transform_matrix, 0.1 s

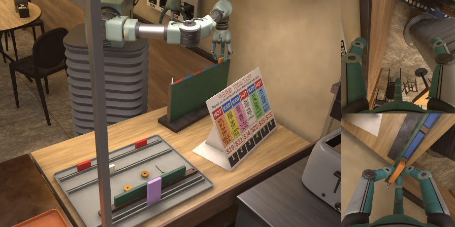R 571 -16 235, 11 -9 -99, -77 62 -14, 12, tips 0 -17 146, 10 8 145, -10 8 145. L 299 263 288, 0 0 -100, 0 -100 0, 142, tips 0 82 147, 71 -41 147, -71 -41 147. Base. Camera 457 -1698 974, -6 84 -54, 99 10 5
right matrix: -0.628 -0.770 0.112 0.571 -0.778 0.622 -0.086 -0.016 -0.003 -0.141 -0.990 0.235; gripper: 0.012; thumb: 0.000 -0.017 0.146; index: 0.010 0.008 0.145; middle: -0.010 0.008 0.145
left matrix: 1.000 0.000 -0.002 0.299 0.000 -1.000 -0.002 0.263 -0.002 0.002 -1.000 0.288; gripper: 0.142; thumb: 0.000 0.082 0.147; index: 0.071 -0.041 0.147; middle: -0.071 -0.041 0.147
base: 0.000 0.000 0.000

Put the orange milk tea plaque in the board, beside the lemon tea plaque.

right matrix: -0.628 -0.770 0.112 0.571 -0.778 0.622 -0.086 -0.016 -0.003 -0.142 -0.990 0.235; thumb: 0.000 -0.017 0.145; index: 0.013 0.008 0.145; middle: -0.013 0.008 0.145
left matrix: 1.000 0.000 -0.003 0.299 0.000 -1.000 -0.001 0.262 -0.003 0.001 -1.000 0.288
